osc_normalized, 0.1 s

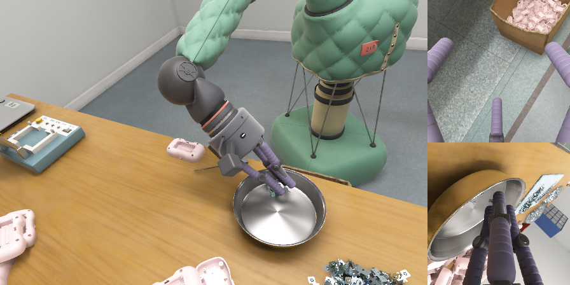R 624 -613 799, 54 48 -69, -33 88 35, 12. L 599 49 855, 6 -79 -62, -98 -17 13, 102. Camera 868 -761 1171, -72 12 -68, 29 95 -14

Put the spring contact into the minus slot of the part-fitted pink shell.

[-0.002, 0.000, 0.003, 0.000, 0.000, 0.000, 0.78, 0.000, 0.000, 0.000, 0.000, 0.000, 0.000, -1.00]
